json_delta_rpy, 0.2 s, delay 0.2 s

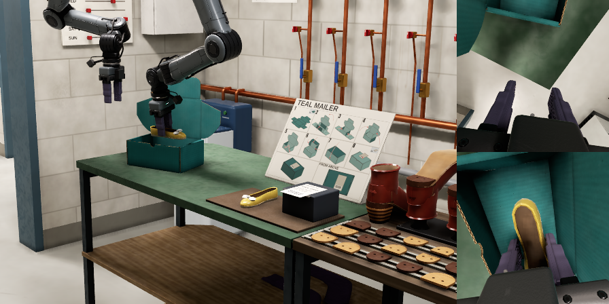R 200 -59 931, 17 0 -98, 98 0 17, 36. L 162 150 1037, 0 0 -100, -100 0 0, 47. Base. Camera -1771 -1441 1405, 85 48 -23, 49 -87 1

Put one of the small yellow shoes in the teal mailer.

{"right": {"position": {"x": 6.7, "y": -0.3, "z": -37.6}, "grip": 0.35}}
